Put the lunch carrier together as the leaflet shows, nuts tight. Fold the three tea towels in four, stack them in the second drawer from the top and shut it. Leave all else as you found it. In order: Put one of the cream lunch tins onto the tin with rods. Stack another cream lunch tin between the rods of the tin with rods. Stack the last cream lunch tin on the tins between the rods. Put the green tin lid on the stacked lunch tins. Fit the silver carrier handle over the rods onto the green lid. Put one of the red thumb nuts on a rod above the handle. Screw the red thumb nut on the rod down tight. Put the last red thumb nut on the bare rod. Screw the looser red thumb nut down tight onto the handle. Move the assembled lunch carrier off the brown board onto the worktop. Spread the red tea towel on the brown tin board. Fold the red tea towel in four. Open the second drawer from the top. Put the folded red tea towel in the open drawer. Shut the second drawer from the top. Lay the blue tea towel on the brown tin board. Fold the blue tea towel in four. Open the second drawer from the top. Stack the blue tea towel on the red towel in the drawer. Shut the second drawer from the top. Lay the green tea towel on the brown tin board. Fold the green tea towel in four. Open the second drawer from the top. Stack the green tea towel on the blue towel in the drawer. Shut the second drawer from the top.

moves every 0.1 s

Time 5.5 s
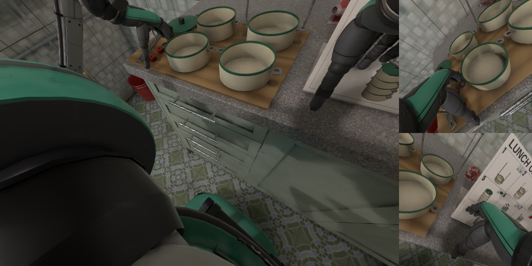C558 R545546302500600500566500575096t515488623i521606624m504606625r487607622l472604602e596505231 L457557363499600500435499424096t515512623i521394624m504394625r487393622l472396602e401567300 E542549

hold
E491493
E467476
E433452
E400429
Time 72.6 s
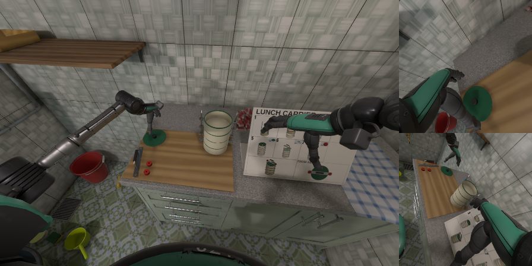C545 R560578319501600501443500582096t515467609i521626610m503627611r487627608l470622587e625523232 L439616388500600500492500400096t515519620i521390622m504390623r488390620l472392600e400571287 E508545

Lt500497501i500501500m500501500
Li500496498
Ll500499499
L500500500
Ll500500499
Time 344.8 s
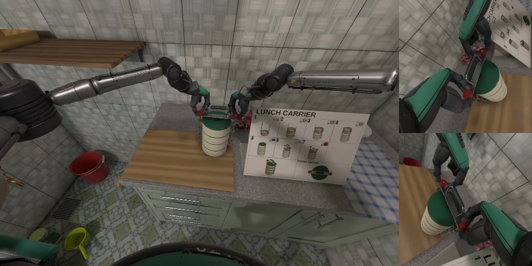C545 R535589370500600501452499588016t515532624i524564625m506562625r490540562l479539556e596517284 L495588377500600500423500436018t515470624i523438626m506436625r489457556l478458551e412538309 E508545

Rr500500497l501501498
Rr500500497l500500498
R500499499500506500500
R500499500500513500500t503521493m500490496r500501497l500500498
R500499500500516499500e491485502
R501499500501516499500
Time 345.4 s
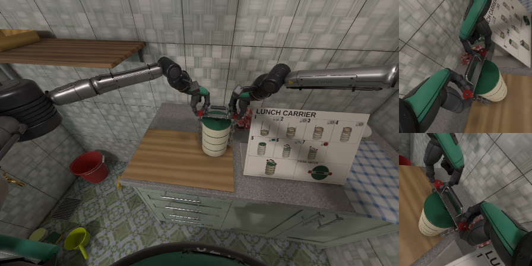C545 R535589370500600501466499594016t513531624i524563625m506562625r490541558l479540552e594513285 L495588377500600500423500436018t515470624i523438626m506436625r489457556l478458551e412538309 E508545

R501499500501510500500t505524491i498488496m499488495r499501499l500501499
R501499500t507526490i498487496m499487494
Rt508527490m499486494r499501499
Rt508526490r500501499l500501499
R501499500500501500500t508525490i497488496m500487494
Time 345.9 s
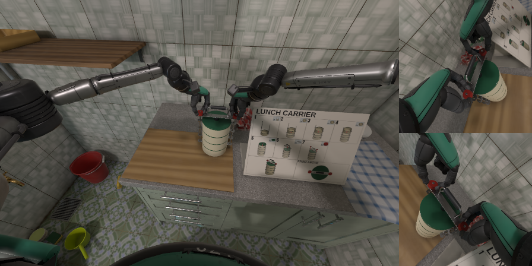C545 R535589370500600502474498596015t512532624i525563625m506562625r490542556l478541551e593511285 L496588377500600500423500436018t515470624i523438626m506436625r489457556l478458551e412538309 E508545

R500499500500507500500
R500499500500513500500t508523491i497489496m499488495r500501500
R500499499500515500500
R501499499500514500500t510523492 Li499506498m500506497
R501499500500509499500t512523492
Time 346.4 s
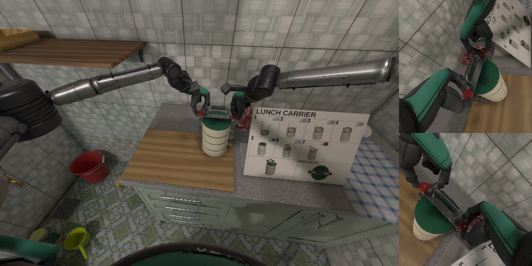C545 R535589370500600502493498600015t510532624i524562625m506563625r490543556l478542551e590510286 L496588377500600500423500436018t515470624i523438626m506436625r489457556l478458551e412538309 E508545

hold
R501499500500502500500t513524491 Lt501488496
Lt502486496i499507498m500507497
hold
R499499500500501500500t513523492i497488496m500491496 Lt502485496i499508498m499508497
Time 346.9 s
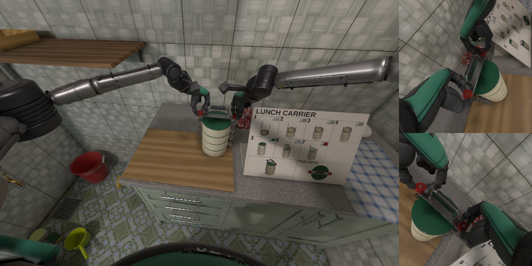C545 R535589370500600502496498600014t512532624i525563625m505560625r490543556l478542551e590509286 L495588377500600500423500436017t515470624i523438625m507436625r489457556l478458551e412538309 E508545

R499499500500507500500
R499499500500513500500
R499499500500515500500
R499499500500515500500t515522492m501493496e488495505 Lt502486496i499507498m500507497
R499499500500510500500 Lt501487496
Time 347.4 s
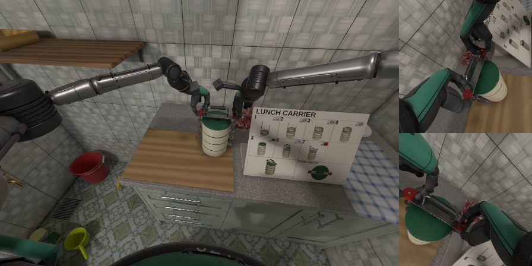C545 R535589370500600501517498599015t510532624i525563625m506560625r490543556l478542551e586508288 L495588377500600500423500436017t515470624i524438626m506436625r489457556l478458551e412538309 E508545

Ri497489496 Lt501488497i499506498
Lm500506498
Ri496488496
Rt512517495i497490497m499494497 Lt502489497
Rt504506499i499497499m500498499
Rt499499500i501500500m500502501 Li499505499
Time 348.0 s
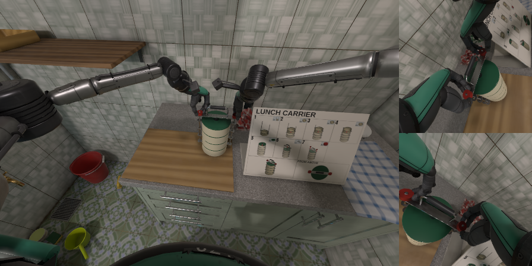C545 R536588371501600502519498598015t511531624i524564625m506558623r490543556l478542551e585508288 L495588377500600500423500436018t515470624i523439625m506437625r489457556l478458551e412538309 E508545

Rt499498500i501501500m501504502 Lm500505498
R498500499t500498500i501501500m500504501
Rt501498500i500502500m500504500
Rt502494500i500505500m500507500r500499501l500499501
Rt504494500i499505500m500507500r500500503 Lt501490497m500505498
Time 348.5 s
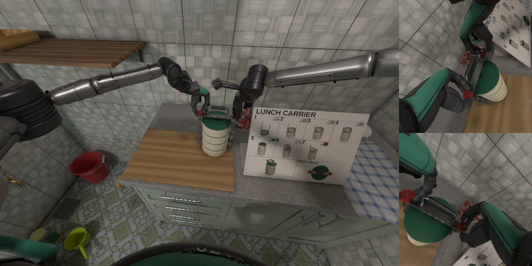C545 R535588371500600502519498598026t510526624i525568625m506566625r490542557l478541551e585508288 L496588377500600500423500436018t515470624i523438626m506436625r489457556l478458551e412538309 E508545

Rt504496500i499502500r500499504l501498505
Rt503499500r500497504l501499504
R500500499500499500500t502501500r500498506l501498504
R500500499500494500500l500499505 Lt501488497i499506498
R500499500500486500500r500500504 Lm500506498
